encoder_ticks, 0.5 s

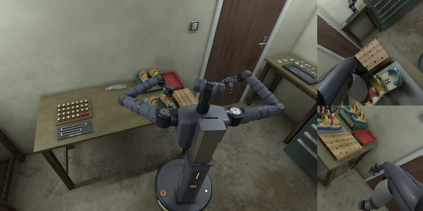R joints 84 83 -64 116 99 -71 -1, 461 -331 169, 0 0 -100, 82 57 0, 82, tips 15 -2 124, 24 95 125, 6 95 125, -10 41 66, -21 39 59. L joints 82 56 -78 114 100 -62 -19, 468 137 83, 0 0 -100, -29 96 0, 0, tips 21 -44 80, 17 -48 125, 6 -43 74, -10 -40 66, -22 -39 60. Torso joints 595. Base. Camera -714 337 1143, 71 -7 -70, -6 -100 4
3001,2992,1323,3366,3172,1237,2035,82,15,-2,124,24,95,125,6,95,125,-10,41,66,-21,39,59,2985,2688,1166,3341,3185,1344,1836,0,21,-44,80,17,-48,125,6,-43,74,-10,-40,66,-22,-39,60,595,0,0,2048

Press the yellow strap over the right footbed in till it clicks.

3002,2984,1323,3361,3168,1233,2039,82,15,-2,124,23,95,125,6,96,125,-10,40,66,-21,39,59,2954,2693,1157,3337,3166,1368,1817,0,21,-44,80,17,-48,125,7,-44,75,-10,-40,66,-22,-38,60,594,0,0,2048
